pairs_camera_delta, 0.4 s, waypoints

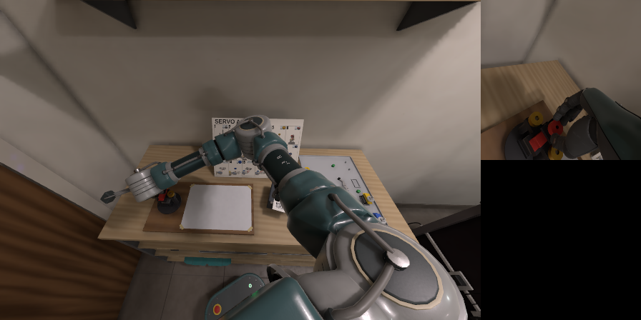R -318 107 634, -4 59 81, -42 -74 52, 18, tips 13 30 124, 23 63 126, 6 63 125, -10 43 56, -22 41 51. Base. Head -29 50. Camera 705, 0 -64 -77

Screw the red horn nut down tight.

position x=-2 y=+1 z=+0 rotation rx=-0.1 ry=+26.4 rz=+31.6 grip=-15 thumb thumb_x=+4 thumb_y=+14 thumb_z=-4 index index_x=+0 index_y=-7 index_z=-2 middle middle_x=+0 middle_y=-7 middle_z=-3 ring ring_x=+0 ring_y=+0 ring_z=+0 little little_x=+0 little_y=+0 little_z=+0 | base forward=+0 left=+0 turn_left=+0.0 | head pan=+0.1 tilt=+0.0
